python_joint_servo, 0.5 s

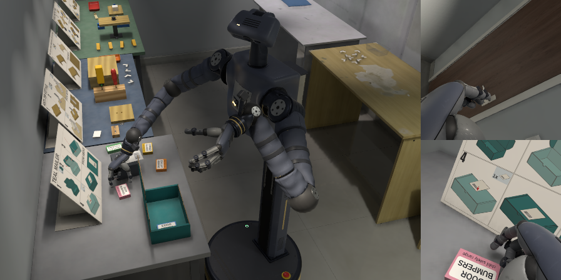R joints 38 46 -65 78 48 -27 50, 593 -246 49, 3 37 -93, 100 -8 0, 44, tips 15 6 124, 15 88 125, 6 44 74, -10 40 66, -22 39 60. L joints 40 58 1 140 31 -96 141, 501 347 616, 93 -35 -9, -32 -92 22, 96, tips 15 12 123, 21 -106 124, 4 -106 125, -13 -107 122, -28 -104 102. Torso joints 831. Base. Camera 889 1215 1327, -37 -72 -59, -89 47 -1
right.servo_j([0.664, 0.807, -1.132, 1.360, 0.833, -0.477, 0.865])
right.gripper.move(0.044)
right.move_thumb(0.015, 0.006, 0.124)
right.move_index(0.015, 0.088, 0.125)
right.move_middle(0.006, 0.044, 0.074)
right.move_ring(-0.010, 0.040, 0.066)
right.move_little(-0.022, 0.039, 0.060)
left.servo_j([0.696, 1.018, 0.013, 2.444, 0.533, -1.679, 2.457])
left.gripper.move(0.096)
left.move_thumb(0.015, 0.012, 0.123)
left.move_index(0.021, -0.106, 0.124)
left.move_middle(0.004, -0.106, 0.125)
left.move_ring(-0.013, -0.107, 0.122)
left.move_little(-0.028, -0.104, 0.102)
torso.move(0.831)
base.move(0.000, 0.000, 0.000)

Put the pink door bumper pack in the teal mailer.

right.servo_j([0.638, 0.725, -1.139, 1.263, 0.736, -0.450, 0.892])
right.gripper.move(0.045)
right.move_index(0.015, 0.087, 0.125)
right.move_ring(-0.010, 0.041, 0.065)
right.move_little(-0.021, 0.039, 0.059)
left.servo_j([0.694, 1.018, 0.014, 2.445, 0.532, -1.678, 2.457])
